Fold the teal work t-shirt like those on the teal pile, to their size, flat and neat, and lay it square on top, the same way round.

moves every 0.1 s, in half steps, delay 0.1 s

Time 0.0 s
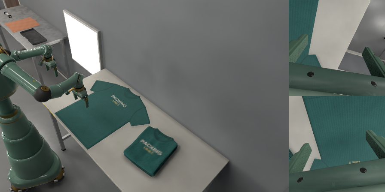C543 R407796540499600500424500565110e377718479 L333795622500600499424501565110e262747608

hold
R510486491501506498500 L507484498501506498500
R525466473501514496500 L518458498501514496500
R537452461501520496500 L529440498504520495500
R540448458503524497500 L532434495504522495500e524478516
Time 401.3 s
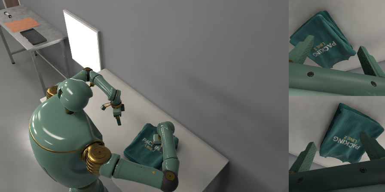C543 R544792443500600510400500498087e541733366 L478792500512599501493500600088e422739553

R498552499e504550501 L500552500e506520507
R500544500e504546501 L500544500e506522507
R500540500e504544501 L498540499e507524505
R500538500e504542501 L498538499e507522505
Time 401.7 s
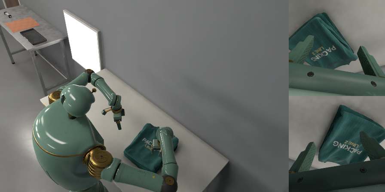C543 R544802443500600510400500498087e542744366 L478803500512599500493500600088e424744554

R498538499e504540501 L498538499e507520505
R498536499e504538501 L500538500e509518505
R498536499e506540500 L500534500e509516504
R500528500e506536500 L498526499e509510504
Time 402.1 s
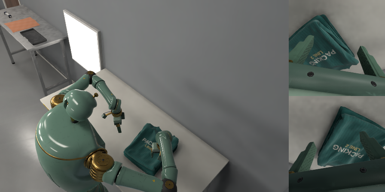C543 R544810443500600510400500498087e542753365 L478811500512599500493500600088e425748555

Re504520501 L499512497e507494503
hold
hold
hold
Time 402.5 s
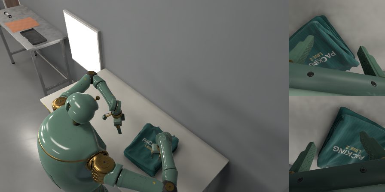C543 R544813443500599510400500498087e543757365 L478813500512599500493500600088e427748556

hold
L509500504500506500503
L519502505501512503507
L531504508501518503500
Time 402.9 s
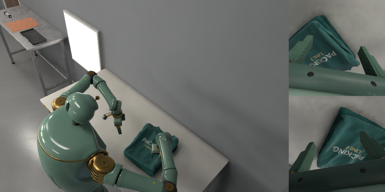C543 R544813443500600510400500498087e543757366 L480813501512599500496500600095e427748556

L539508511501522503504
L542514512502524505500
L544518513502524505504
L544522513501526503500
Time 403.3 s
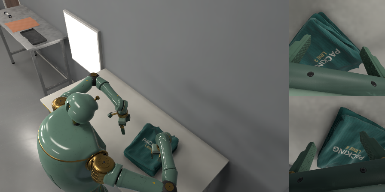C543 R544813443500600510400500498087e543757365 L488816503508600500512499599103e431750554

L542526512501526503500
L542530514503526503500
L540532513503526503505
L540536513501526503500
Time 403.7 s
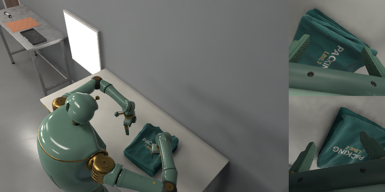C543 R544813443500600510400500498087e543757366 L497821506505600499530499595109e436755550

L538538513501524503500
L537540515503524503500
L537542515503526503500
L538544513501526503500
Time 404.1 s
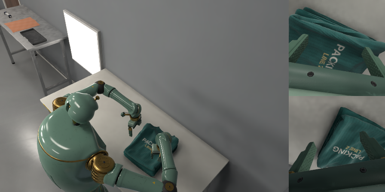C543 R544813443500600510400500498087e543757366 L505830509502600499547500588108e442761546

L538544513501524503500
L535548514502518501500
L532550512502510501500
L526546510
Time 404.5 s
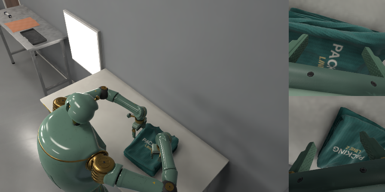C543 R544813443500600510400500498087e543757366 L513839511500600499560501580108e447768540

L519536507501502498500
L507526505
R498498499 L498520506
L493518506
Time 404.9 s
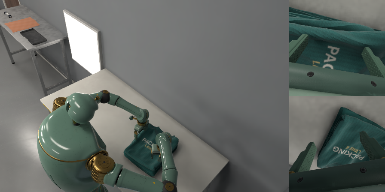C543 R544813443500600510400500498087e543757366 L516847513500600500562500579108e450773535

L491518507
L489518506
L488520508
L488518508
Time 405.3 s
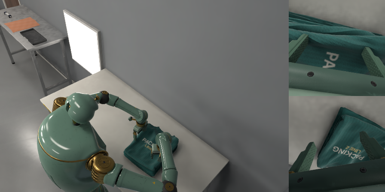C543 R544813443500600510400500498087e543757365 L514851514500600500562500579108e448775536

L491518507
L492516505
L492516505
L494512504
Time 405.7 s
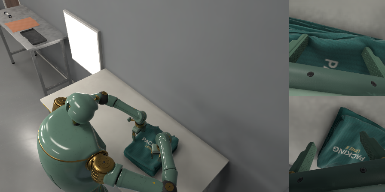C543 R544813443500600510400500498087e543757365 L512854516500600500562500579108e446777536

L497508503
L497504501
hold
L497492501
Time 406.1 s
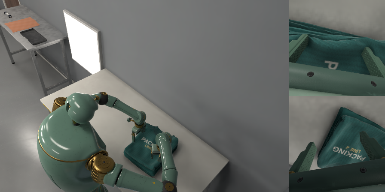C543 R544813443500600510400500498087e543757365 L512856516500600500562500579108e446778537

L497482501
L494470498
L492460493
L488454487
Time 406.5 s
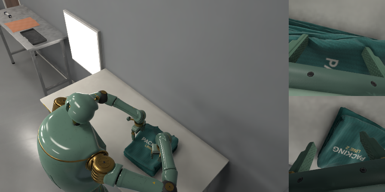C543 R544813443500600510400500498087e543757365 L511851516500600500561500579108e445776538

L488454480
L487460473
L486468469
L489482479
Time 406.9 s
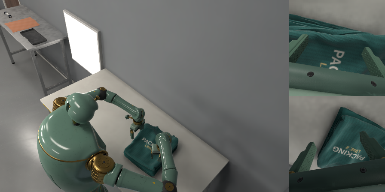C543 R544813443500600510400500498087e543757365 L509843511500600500561500579108e444771541

hold
hold
hold
R498500499498492499503 L500498496
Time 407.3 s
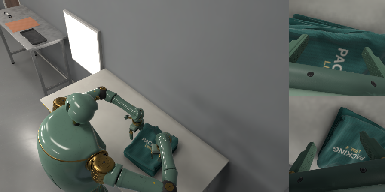C543 R544813443500600510400500498087e543757365 L508841510500600500561500579108e444770541

R498502499498484499508 L497498492
R499504504496476499500 L494500487
R497508507496470499505 L493500484
R498514510496466499500 L494500483
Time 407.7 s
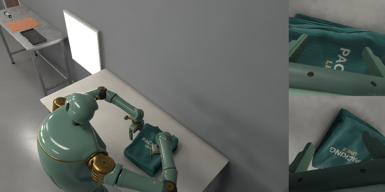C543 R544814444499600508401500485100e543758366 L507841508500600500561500579108e444770541

R499520513497464497503 L492500482
R499524514497464497500 L492502482
R499528519496464499503 L492502482
R500532522496466499500 L494502483500498500500
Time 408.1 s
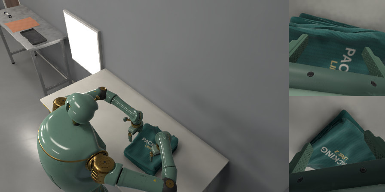C543 R544818447499600505408501460106e544760371 L506841504500600500561500579108e445770541

R502536522497466497500 L494502483
R501540524497466497500 L494504483
R501542526496466499503 L494504483
R501544526496466499500 L493506484
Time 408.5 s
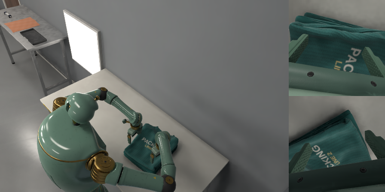C543 R544826452499600502421500439109e544765377 L504842501500600500561500579108e446771540

R502548529497466497500 L495506485
R503556531497472497500 L494510487
R504562534499478497500 L494510487
R503558531 L495510490
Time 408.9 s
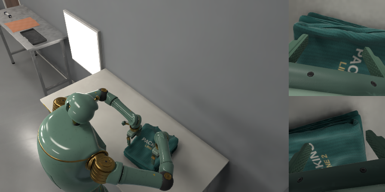C543 R544837458500600499437499423109e543772385 L503844498500600500561500579108e446772539

R501548524 L498508493
R502534511 L497512497
R501524503 L496516499
R503518499 L496518500
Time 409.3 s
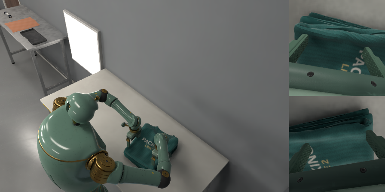C543 R545847462500600500439500421109e541778391 L503847497500600500561500579108e446773538

R501516498 L494518504
R503516497500500500500 L493518506
R503518497 L492518505
R503518497 L492518505
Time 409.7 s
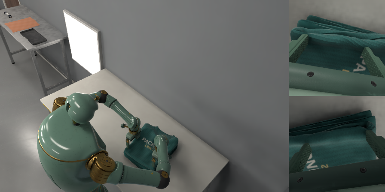C543 R546851462500600500439500421109e540780391 L502850497500600500561500579108e445776538

R501518498 L492518505
R501516498 L493516506
R501514498 L494514504
R501510498 L495510502
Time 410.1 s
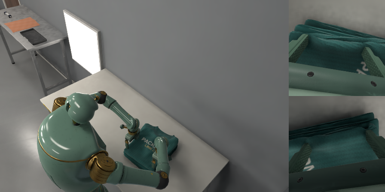C543 R546854461500600500439500421109e539782391 L500854499500600500561500579108e444778538

R500506500 L497508503
L497504501
R498502499
hold
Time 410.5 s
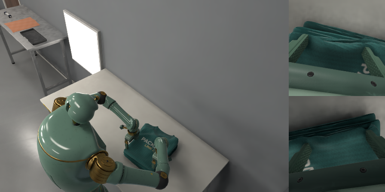C543 R546855461500600500439500421109e538782391 L500855499500600500561500579108e443779539

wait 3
R502490501 L497490501
R502476501 L497478501502502501500
R500460500 L497466501
R500450500 L498456499500500500500
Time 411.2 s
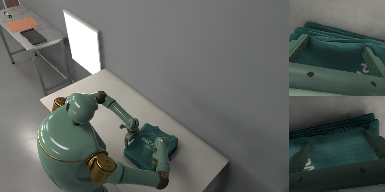C543 R546853461500600500439500421109e539782391 L500853499500600500561500579108e443778539

R500442500500504500500 L498448499500498500500
R501438498502510501500 L497444501500494500500
R500438496502516501500 L497442503499488497500
R500440496502520501500 L495440502499484497500
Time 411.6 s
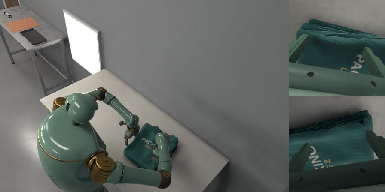C543 R546842461500600500436500423109e541776389 L499843499500600501560499580108e443771542

R500442496502522501500 L491442501499482497500
R498442493502524501500 L489442500499480497500
R497442490503524503500 L489442500499480497500
R498442489503522503500 L487442501499480497500
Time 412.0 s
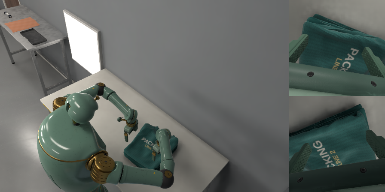C543 R547830460500600502425502434109e544769387 L498831500503600500549499587108e442763546

R499442487501522503500 L484444502499480497500
R499444487502522501500 L482444502499480497500
R499446485502522501500 L480444501499482497500
R498446482504522501500 L478446500499482497500
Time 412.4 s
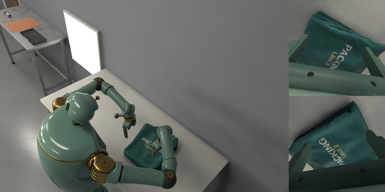C543 R547818458499600504415502447109e545762383 L495820500505600500536498593108e439755549

R496446481503524503500 L476446501499482497500
R496446481501524503500 L476446501499482497500
R497448480501522503500 L476448501499482497500
R498448478502522501500 L474448501499482497500
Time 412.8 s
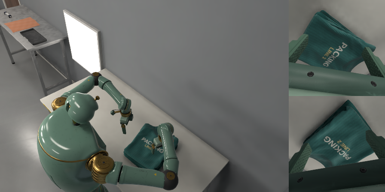C543 R546807454499600506407502462109e546755378 L490808500507600500523498597108e435746551

R498450473504522501500 L471448502499480497500
R498452473504522501500 L470448501499482497500
R498454473501522503500 L468450500499482497500
R498456473501522503500 L468452500499482497500
